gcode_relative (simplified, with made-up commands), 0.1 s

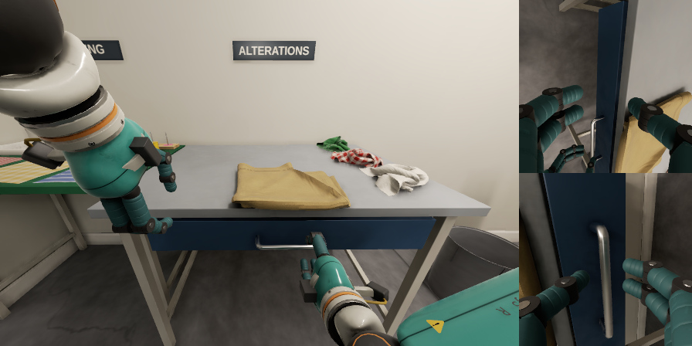R 477 -112 690, 93 0 -36, -36 0 -93, 33, tips 0 -25 145, 12 25 146, -12 25 146. L 433 153 850, 52 0 -85, 85 0 52, 45, tips 0 32 146, 12 -31 146, -12 -30 147. Base. Head 0 23. Camera 195 0 1000, 92 0 -39, 0 -100 0

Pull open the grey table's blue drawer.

T1 G91 G1 X0.0 Y0.0 Z0.0 A0.0 B0.0 C0.0 S34.4
T1 M100 (thumb) 0.0 0.9 -0.1
T2 G91 G1 X0.0 Y0.0 Z0.0 A0.0 B0.0 C0.0 S45.4
